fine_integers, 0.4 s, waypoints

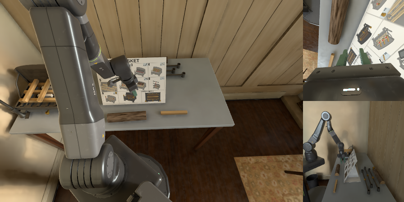R 269 -383 154, -4 -15 -99, 93 -36 2, 36. Base. Camera -125 -57 809, 34 -43 -83, -78 -62 0
26890,-38265,15428,25029,17121,-1863,3589,0,0,0

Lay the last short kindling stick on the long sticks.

13187,-44455,12245,27920,13760,-869,3589,3,-1,-1
